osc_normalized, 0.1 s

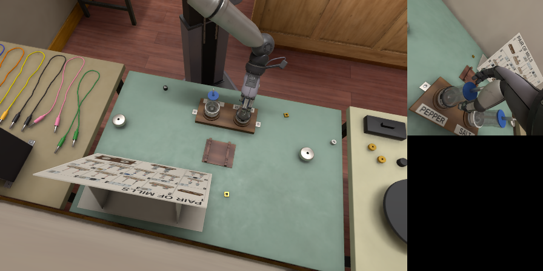R 514 -156 156, 0 0 -100, 70 -71 0, 58, tips 13 4 105, 20 74 105, 5 74 105, -8 34 55. Base. Camera 849 -522 897, -36 20 -91, 46 89 2

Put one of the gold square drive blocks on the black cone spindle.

[0.006, -0.001, 0.057, 0.000, 0.000, 0.000, -0.43, 0.000, 0.000, 0.000, 0.000, 0.000, 0.000, 0.000, 0.000, 0.000, 0.000, 0.000, 0.000, 0.000, 0.000, 0.000]
